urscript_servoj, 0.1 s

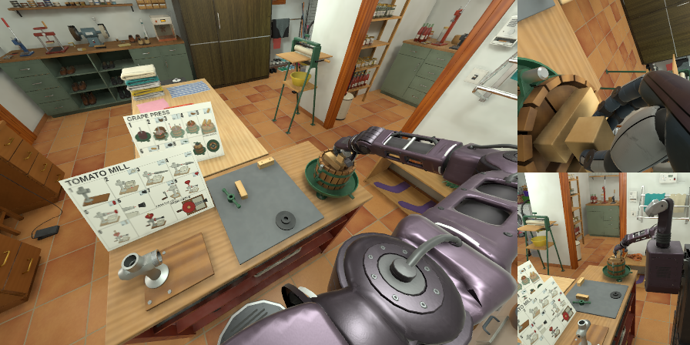R joints 77 101 -99 92 58 -32 10, 362 -614 1063, -4 -42 -90, 100 -9 0, 25, tips 13 21 104, 20 58 105, 5 58 105, -9 35 47, -18 36 43. Torso joints 812. Base. Camera 116 -49 1532, 56 -37 -74, -55 -83 0
servoj([1.3522, 1.7679, -1.7286, 1.6118, 1.0131, -0.5662, 0.1744])
rq_move(177)
set_thumb([0.013, 0.021, 0.104])
set_index([0.020, 0.058, 0.105])
set_middle([0.005, 0.058, 0.105])
set_ring([-0.009, 0.035, 0.047])
set_little([-0.018, 0.036, 0.043])
set_torso([0.812])
set_base([0.000, 0.000, 0.0000])

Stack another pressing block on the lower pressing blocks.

servoj([1.3477, 1.7620, -1.7341, 1.6017, 1.0141, -0.5551, 0.1764])
rq_move(223)
set_thumb([0.015, 0.043, 0.097])
set_index([0.019, 0.046, 0.102])
set_middle([0.004, 0.049, 0.101])
set_little([-0.018, 0.036, 0.042])
set_base([0.000, 0.000, -0.0001])
